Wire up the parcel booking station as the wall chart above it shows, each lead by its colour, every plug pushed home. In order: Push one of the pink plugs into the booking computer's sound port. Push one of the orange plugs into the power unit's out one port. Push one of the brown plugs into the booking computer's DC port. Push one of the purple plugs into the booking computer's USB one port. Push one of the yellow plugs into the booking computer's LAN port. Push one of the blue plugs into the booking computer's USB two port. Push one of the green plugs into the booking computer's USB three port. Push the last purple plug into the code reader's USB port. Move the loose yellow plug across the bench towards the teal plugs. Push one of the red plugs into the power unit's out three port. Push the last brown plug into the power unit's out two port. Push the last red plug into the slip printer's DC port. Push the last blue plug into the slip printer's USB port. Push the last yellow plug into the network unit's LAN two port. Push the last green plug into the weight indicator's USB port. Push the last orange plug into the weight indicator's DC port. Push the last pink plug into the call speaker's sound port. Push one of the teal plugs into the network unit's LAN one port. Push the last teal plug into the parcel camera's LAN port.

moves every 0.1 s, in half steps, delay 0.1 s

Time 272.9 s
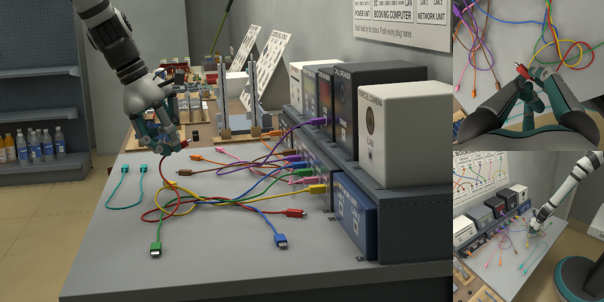C514 R466564555540591504409541492029t500528599i512497648m512516647r488516646l487497649e399424508

B507533499
R500500504498500499500 B509544499
B512553499
B513559499
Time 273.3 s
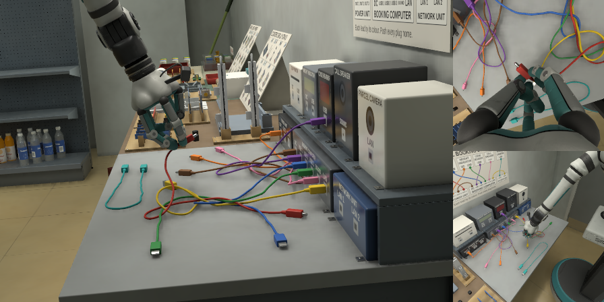C514 R469564572541591503409541492029t500528600i512497648m512516647r488516646l487497649e402425526

B514563499
B514564499
B513562499
B512558499
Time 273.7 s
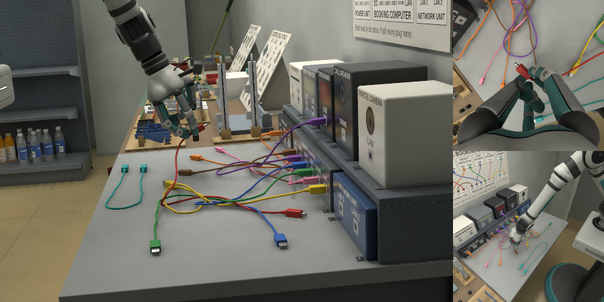C514 R474564600541591503409541492029t500528599i512496648m512516647r488516646l487497649e406425553

B511551499
B510542500
B507532500
B504520500
